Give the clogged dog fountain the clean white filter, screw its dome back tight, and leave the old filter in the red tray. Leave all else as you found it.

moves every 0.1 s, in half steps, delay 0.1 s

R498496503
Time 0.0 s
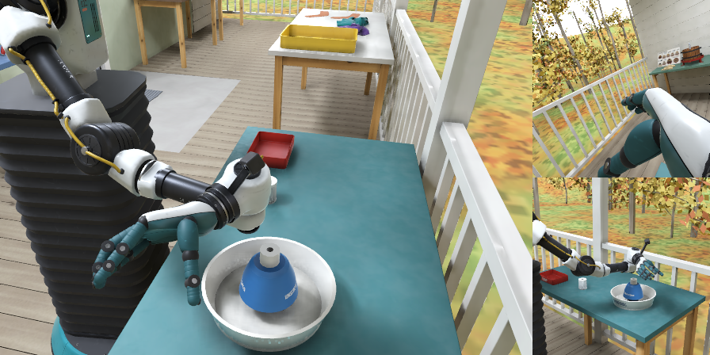C531 R464594338487542410406467498096t515488623i521606624m504606625r487607622l472604602e426587419

hold
Ri501500500r500489501l500498501
Ri502500500m501500500r500458494l502476507
Ri502500500m502500500r502437467l506446496
Rm502500500r503449447l507439468
Rr502477457l505461455
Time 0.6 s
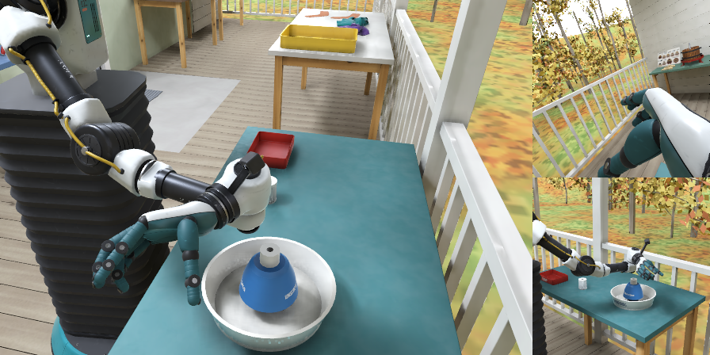C531 R464594338487542410406467498096t515488623i523605624m505606625r488563614l474577609e426587419

Rl501489465
Rr500500496l500500486
Rt500501500i501499500m500499500r500501495l500501494
R505498513506494502500t500512501i500485501m500488500l501501496
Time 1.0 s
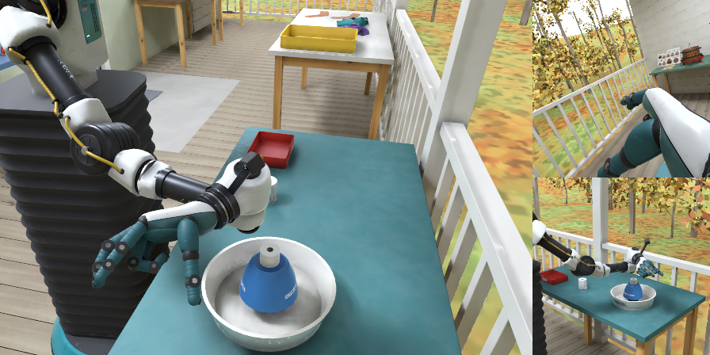C531 R464594338487542410406467498096t515488623i523605624m506606625r490540570l478538563e426587419

R517504531518486505500i500485501
R527510545529480508500t500514501i500487500m500488500r500500499
R531512550532478510500t500511500i500496500m500489500
R534510550532478510500t500506500i500495500m500495500
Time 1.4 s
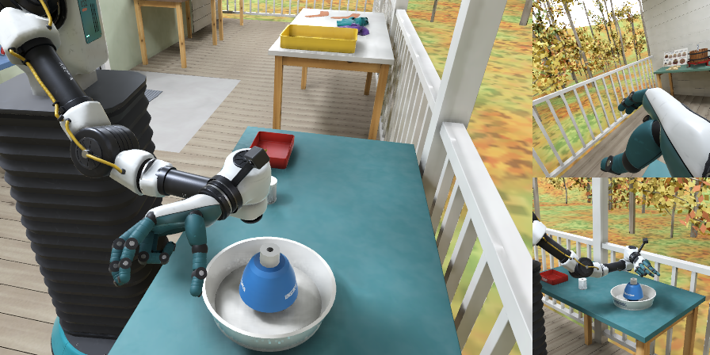C531 R468596343493551414407465487077t515500624i523590625m506594625r490540566l479539560e424590422

R534512550532478510500t500504500m500495500
R533510547533478508500t500503500i500498500m500499500
R532512549533478508500t500509500i500497500m500496500r500500498l500500498
R533510547532478510500t500503500i500498500m500499500r500500499l500499500
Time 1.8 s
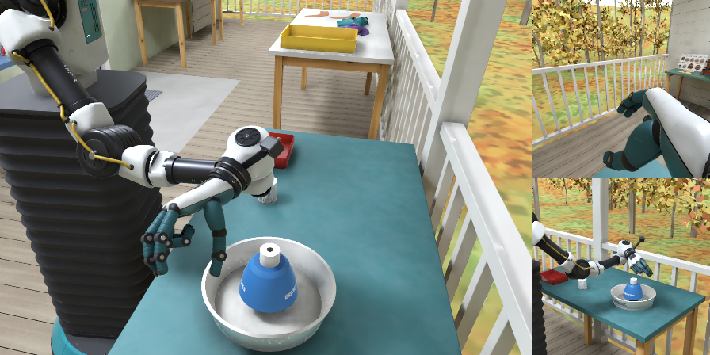C531 R476600355502571430414465462063t515508624i523586625m506587625r490540566l479539559e425593428

R534512550532478510500t500498500i501500500m500499500r500500501l500500501
R533512547532478510500t500496500i500501500r500500501l500500501
R535512548533478508500i500501500
R535512548533478508500
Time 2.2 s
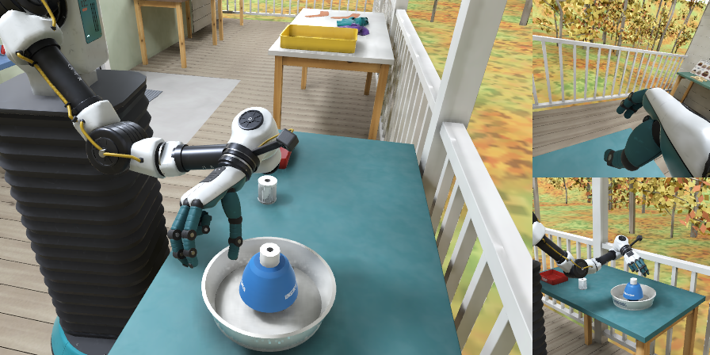C531 R483604365505586448425470442061t515509624i524585625m506586625r490540566l479539560e429593433

R535512548533478508500
R535514548532476510500
R536514549532476510500
R538516553532478510500
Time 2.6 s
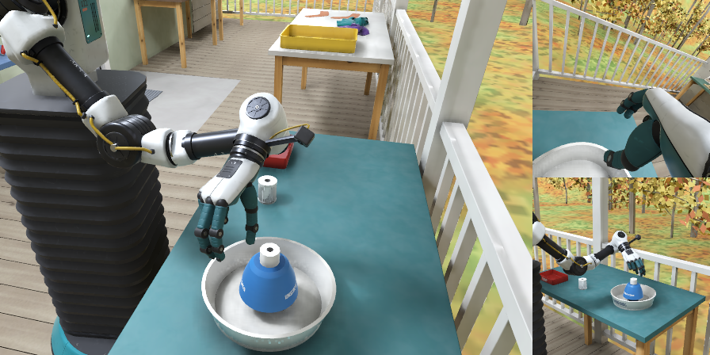C531 R491608375506595471437480425062t515509624i524585625m506586625r490540566l478539560e433590437

R540516555533478508500
R538516553531478507500
R536514549529480508500
R527510535520486506500
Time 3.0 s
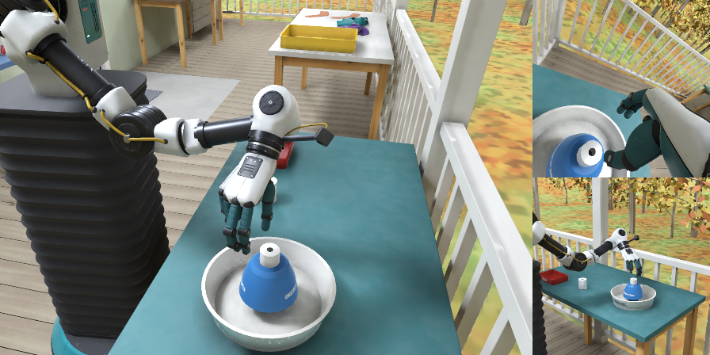C531 R499612387502600493451495413062t515509624i524585625m506586625r490540566l478539560e439586441

R512502518
R501498506503498499500
hold
hold
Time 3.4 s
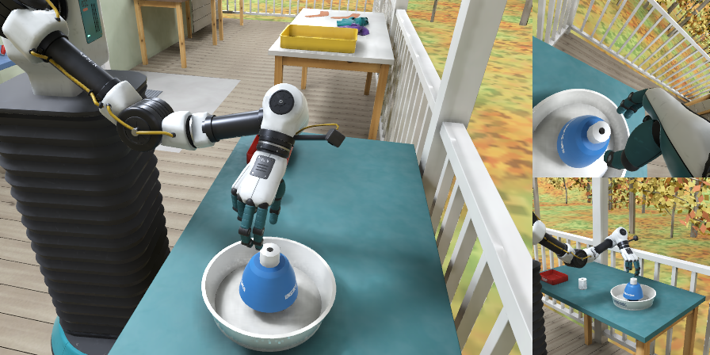C531 R502613390500600500455500411062t515509624i524585625m506586625r490540566l478539560e440585441

hold
hold
R496494502
R495492504
hold
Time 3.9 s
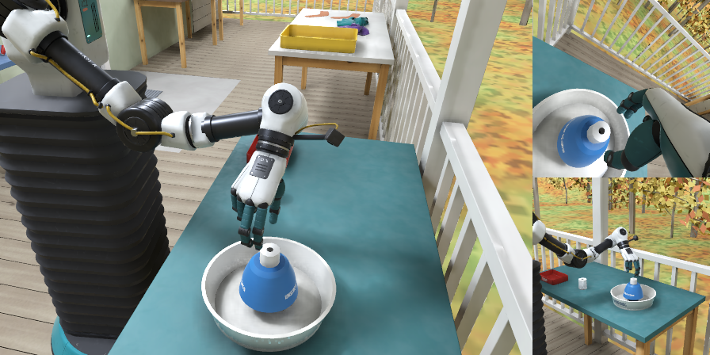C531 R501613390500600500455500411062t515509624i524585625m506586625r490540566l478539560e440585441

R498496503
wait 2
R510514492500502500500t500505500i500495500m500495500
R519530486500506500500
R515532489500506500500t500505500i500495500m500495500
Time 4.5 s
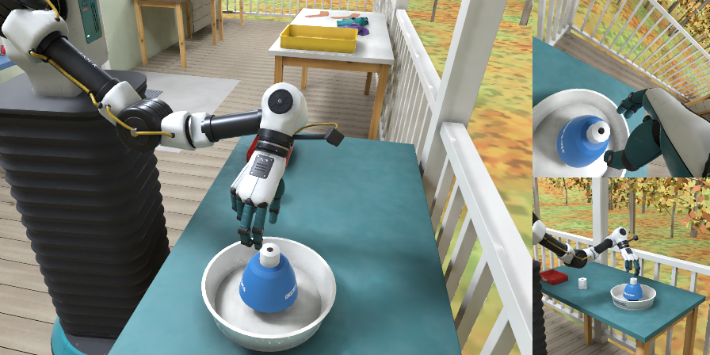C531 R502615389500600500454500411057t515511624i524582625m506583625r490540566l478539560e441583441

R505524496500506500500i500499500m500498500
R499524502500506500500t501510499i500495500m500495499r500500498l501500498
R498528503500506500500t500503500i500498500m500498500r500500499l501500500
R498528503500506500500t500509499i500494499m500494499r500500498l500500499
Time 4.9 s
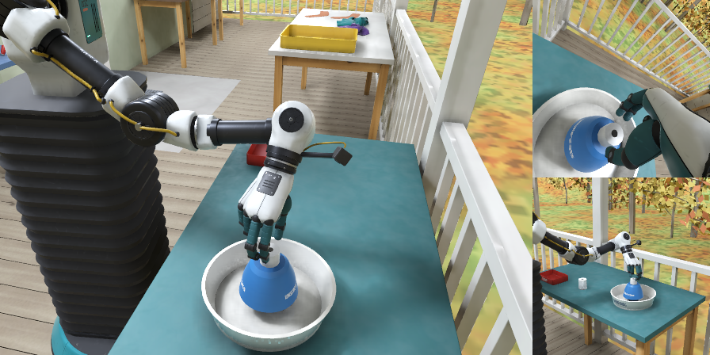C531 R504622388499600500450500413045t516518624i524578625m506578625r490540565l479539559e443581441

R496522502t499496500i500501500m500501500r500500501l500500501
R498510503498502499500
Rt500494501
Rt500498500
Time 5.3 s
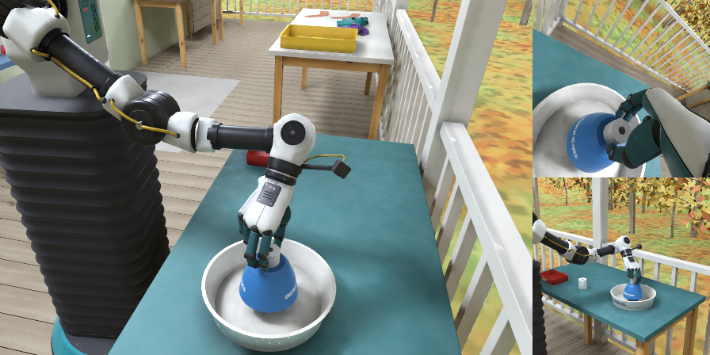C531 R504626388500600500448500415046t515517624i524578625m506578625r490540566l479539559e443581441

hold
hold
Rt500512500i500488500m500489500
hold
Rt500511500i500492500m500489500
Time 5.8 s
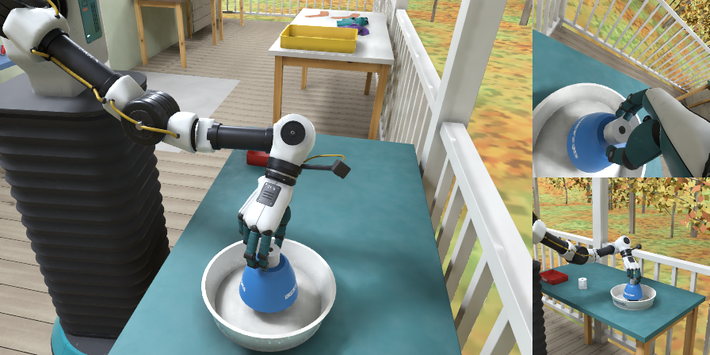C531 R504626388500600500448500415037t515521624i524572626m506573625r490540566l479539559e443581441

R497496501500498500500t501507498i499499499m500500499r500500499
Rt502520494i499492497m500495497r500500497l500500498
R497496501500498500500t503531489i498486496m500490495l501500497
R497496501500494500500t503531489i498486496m500489496r500500497
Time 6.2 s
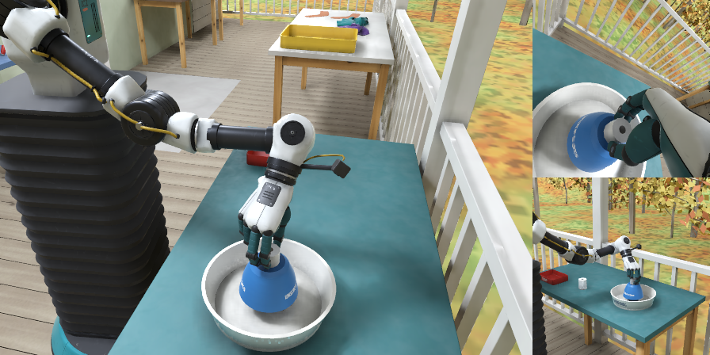C531 R504626388500600500449500414031t515524624i524569625m506569624r490540564l479539558e443581441

R496494499500486500500t504533488i498482495m500485495r500500497l501501497
R496494499498476499500t503533488
R497494498498464499500r500500497l500500498
R498496499501442498500t500532488i498484495m500488495r500501497l500500498
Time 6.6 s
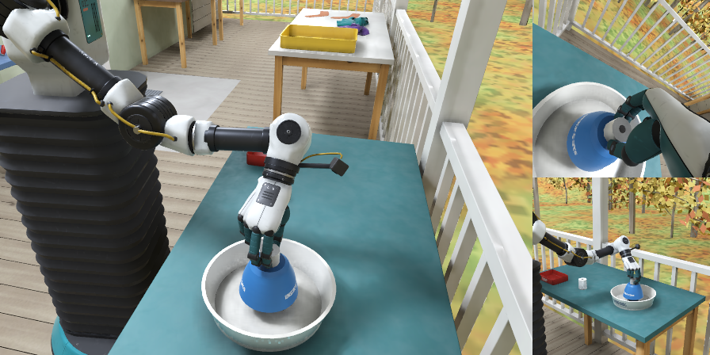C531 R504626388500600500459500409029t518524624i524568625m506567624r490540561l479540555e438586441

R501496498501422498500t498530490i498485496m500490497l500500498
R501496498498400499500t495528491i498486496m500492497r500501497l500501498
R501496498498386499500t494527491i498487496l500501498
R500496500498380499500t495526492i499487497m501493497r500501498
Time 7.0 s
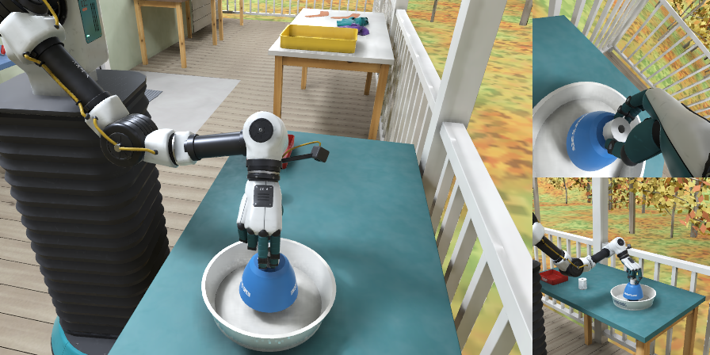C531 R504626388500600500514500401029t518524624i524569625m505567624r490541557l479540552e424598438

R497494501500378500500t498525492i499488497l500501499
R497494501501378498500t499524493r499502499
R498496499501380498500t500523493i498489497
R497494501499382497500
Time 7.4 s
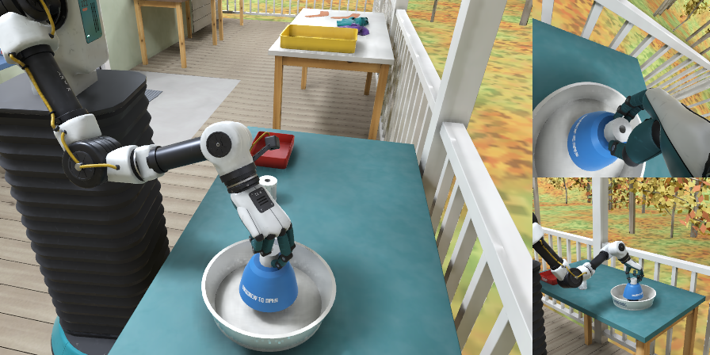C531 R504626388499600500583501445030t514524624i525569625m507569624r490543556l478542551e410600423

R497494501499388497500
R497494501501392498500
R498494499501396498500t501525492i498487496m499489496
R498494499501400498500
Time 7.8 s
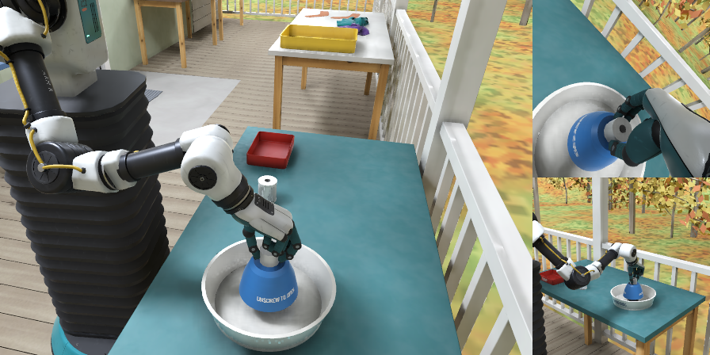C531 R504626388499600500598501518030t514525624i525569625m507569624r490543556l478542551e409591410

R498494499500404500500
R498494499500408500500t502527491i497485496m500488496
R497494501501422498500
R497494501501440498500
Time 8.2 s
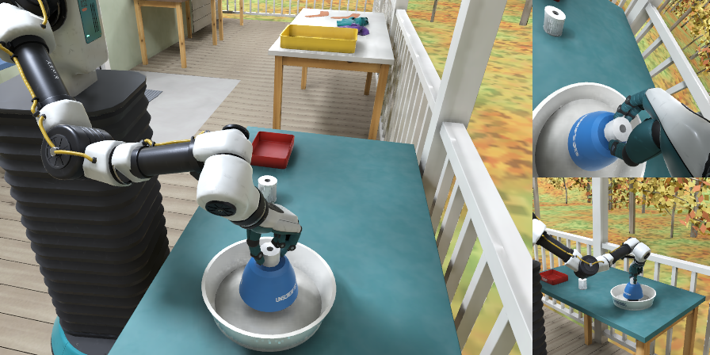C531 R504626388500600500573501569029t515525624i525569625m506569624r490543556l478542551e420583409

R497494501500454500500
R497494501500458500500
R497494501500468500500
hold
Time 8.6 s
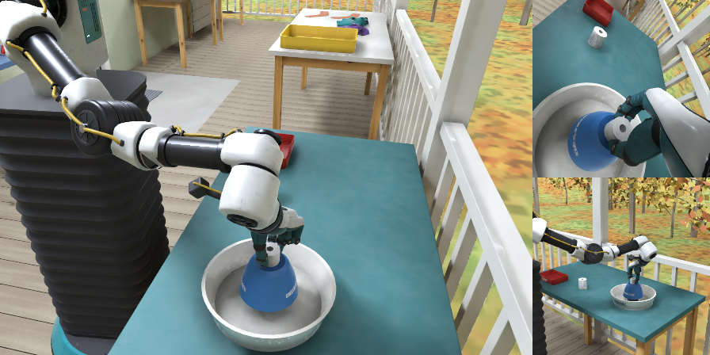C531 R504626388500600501540499591029t515525624i524570625m506569625r490543556l478542551e437567413

R496494502497496501500
Rt501525492
hold
hold
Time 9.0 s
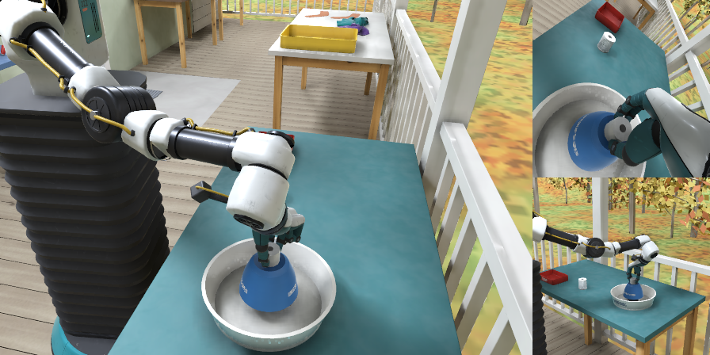C531 R504626388500600500537500593029t515525624i524570625m506569625r490543556l478542551e437567413

Rt500517496i499490498m500492498
R497494501500504500500t500504499i500498499m500498499
R497494501500518500500t500499500i500502500m500501500
R497496501498534499500t500497500i499504500m500503500
R496496502498542499500t500494500i499505500m500505500r500499501l500500501
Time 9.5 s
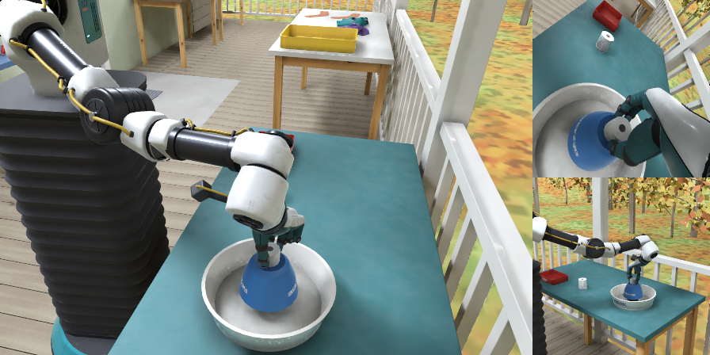C531 R504626388500600500544500590033t515524624i525572625m506571625r490543556l478542551e432573412

R496496502500554500500t500494500m500505500r500498504l501498503
R498496503500572500500t500496500r500499503l501497504
R497496505500584500500i500499500m500500501r500499506l501497504
R498496506501590498500i500499500m500499500r500499505l500499504
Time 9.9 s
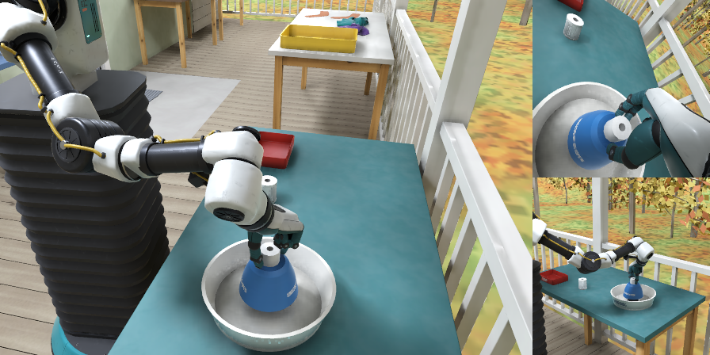C531 R504626387499600499577501563043t515518624i524576625m506576625r490541559l479539554e416586408

R499496504501594498500r500500504l500500503
R499498504500600500500r500500502l500501503
R499498504500604500500r500500502l501500502
R499498504500606500500
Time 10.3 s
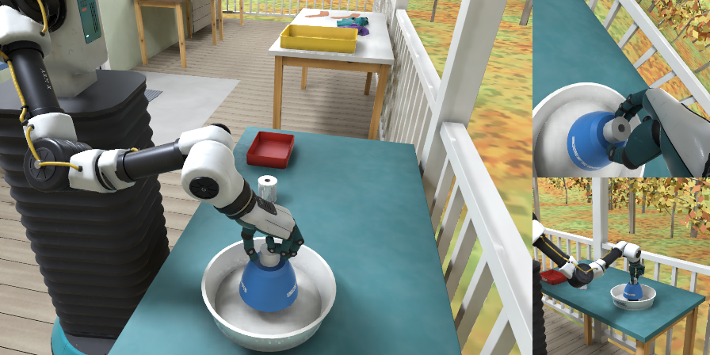C531 R504625388500600500600500502043t515518624i524575625m506575625r490541564l478539559e407596414

R501498503500610500500
R501498503499614502500r500500501
R501498503499614502500
R498498503498614503500
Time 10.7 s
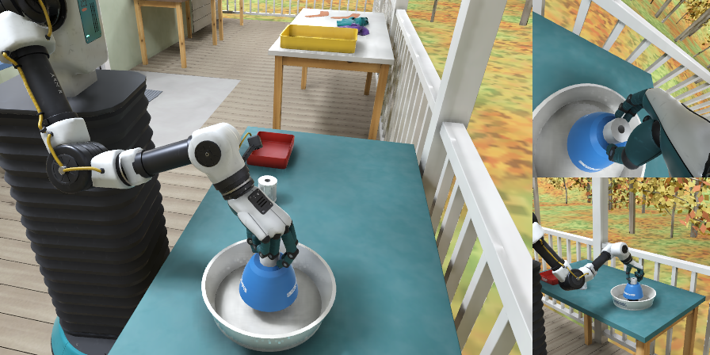C531 R504625388501600501573500432043t515518624i524575625m506575625r490541566l479539559e414601430

R498498503498616503500
R499498504498616503500
R501498503501616503500
R499496504501608503500
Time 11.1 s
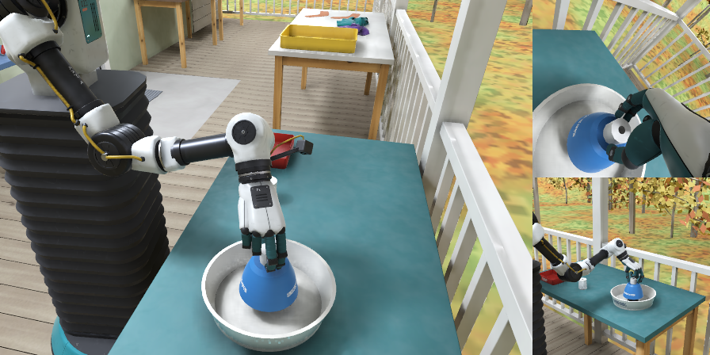C531 R504626388501600500502500400043t515518624i524575625m506575625r490541566l479539559e431593440

R498494503501592503500
R495494504499564502500
R495494504499532502500
hold
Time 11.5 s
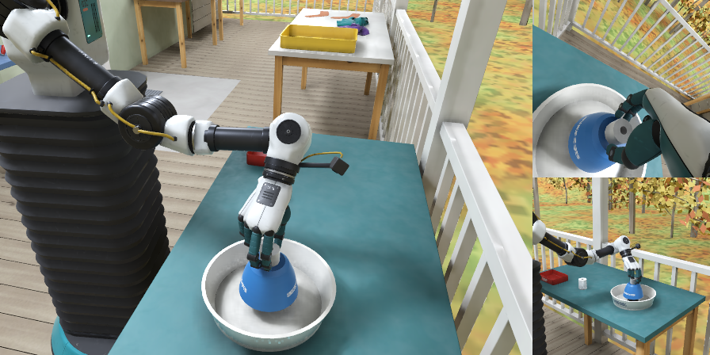C531 R504626388501600500448500415043t515518624i524575625m506575625r490541566l479539559e443581441

R498494503
hold
Rt500505500i500495500m500496500
Rt500510500
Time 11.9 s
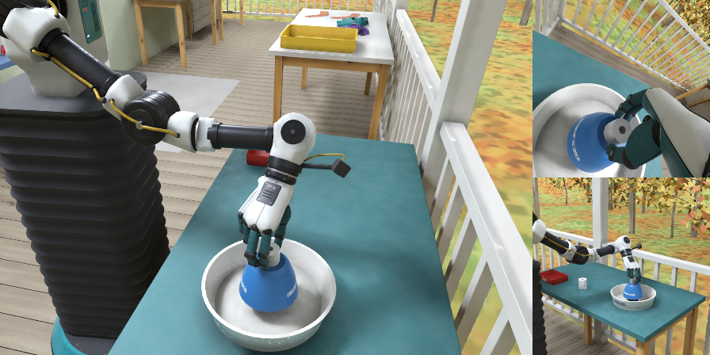C531 R504625388500600500447500415042t515518624i524575625m506575625r490541566l479539559e443581441

R499496502500498500500t500506500i500495500m500496500
Rt500498500i500495500m500496500
R497496501500498500500i500499500m500496500
Rt501506499i499497499m500499499
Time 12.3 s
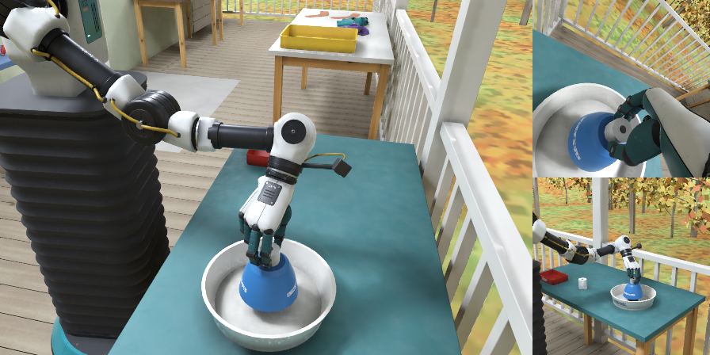C531 R504625388500600500448500415034t515521624i524570626m506570625r490541566l479539559e443581441

R498498503500494500500t502521495i499491497m500493497r500500498l500501498
R498496503500470500500t503532490i498485496m500488495r500500497l501500497
R498496503500442500500t502525493i499488497m500490496l501500497
R497496501501414498500i498487497m500489497r500500497l501501497
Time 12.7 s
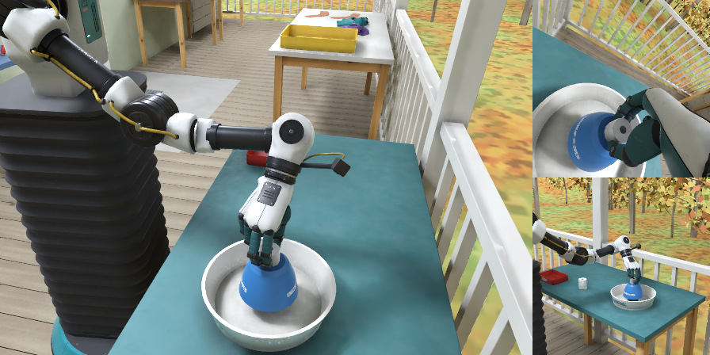C531 R504626388500600500460500408030t516524624i524569625m506569624r490541564l479539557e438587441

R497496501501396498500t501525492m500488496r500500497l501500497
R497496501498388499500t502526492i498486496l500500498
R497496501498386499500t501528491r500500497l500500498
R497496501500388500500l500501498
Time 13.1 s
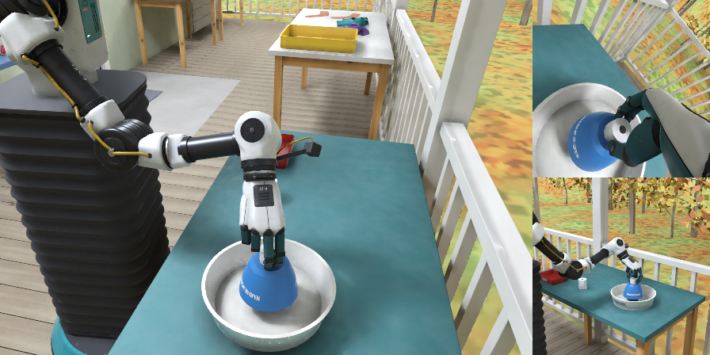C531 R504625388500600500530500405030t516524624i524568625m506568624r490540560l479539554e421600436

R497496501500388500500t501527491r500501497
R497496501501386498500t500526492i498487496m500489496l500501498
R497496501501386498500t500525493i498488497m500490497r500501498
R497496501501390498500t500524493l500501499
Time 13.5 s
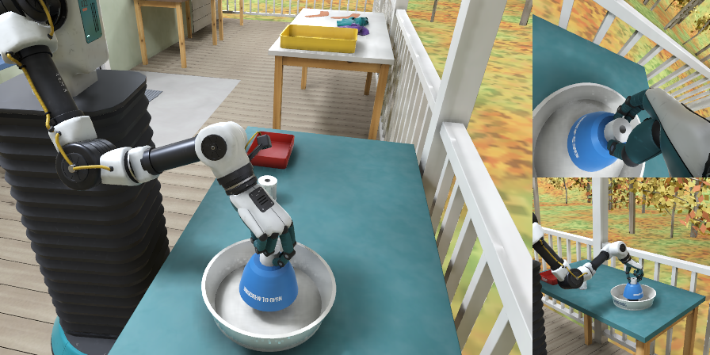C531 R504625388499600500584500446030t516524624i524568625m506568624r490541558l479540552e411600425

R497496501503394499500t500523494m499491497r500501499
R500496500503398499500t499521494i498488497
R498496499502400501500t499520494i498489497m500491497r499501499l500501500
R498496499503404499500r499501499
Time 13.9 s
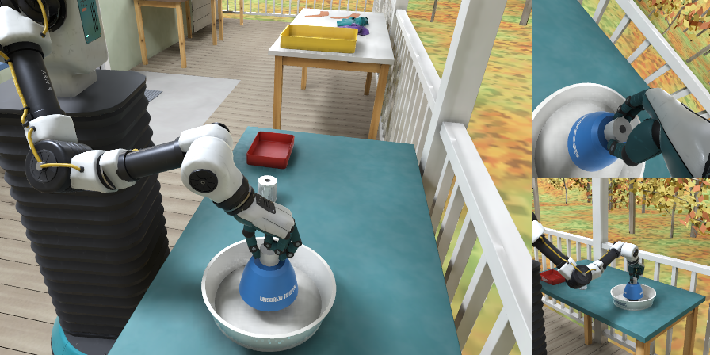C531 R504625388500600499596500527030t516524624i524569625m505568625r490542556l478541551e411590409

R498496499502408501500t499520495
R498496499502412501500t499521494i498488497
R500496500500428500500t499522494m500490497
R500496500501444498500
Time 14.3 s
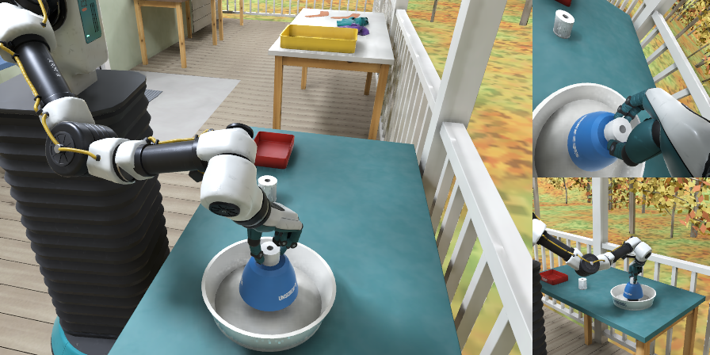C531 R504625388500600500562500578030t516524624i524569625m506569625r489543556l478542551e427578410

R498496499500454500500t498522494
R499494502502466501500
R498494503501482503500
Rt497520494m500490496
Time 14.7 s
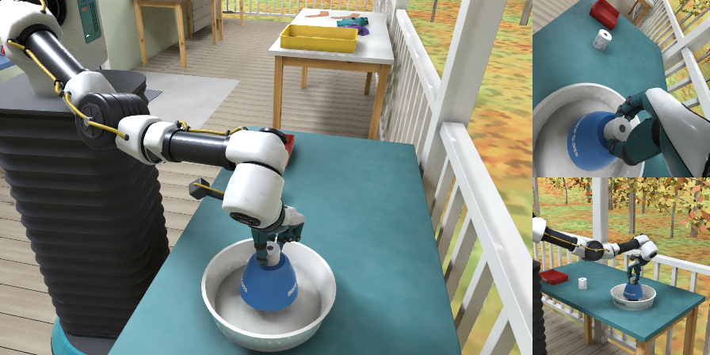C531 R504625388501600500538499593030t517525624i524570626m506569625r489543556l478542551e437567413

hold
hold
Rt498510498i499494499m500495499
R499496502500504500500t501500500i500500501m500500501
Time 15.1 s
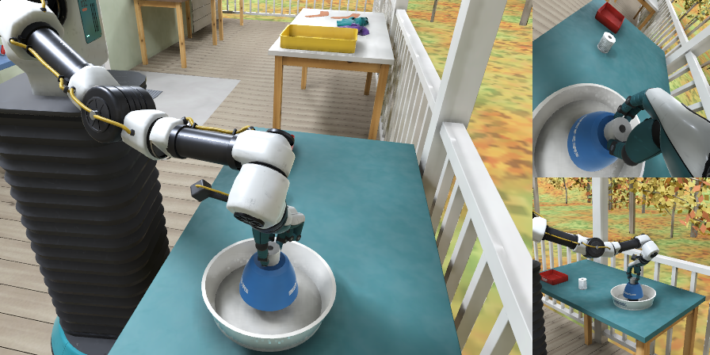C531 R504625388500600500537500593030t517525624i524570626m506569625r489543556l478542551e437567413

R499496502500518500500t500498500i500502500m500502500
R497496501500534500500t500496500i500504500m500504500
R495496504502544501500t499495500i499504499m500505499r500499502l500499501
R495496504500556500500t498496500i499504499m500504500r501497503l501498505
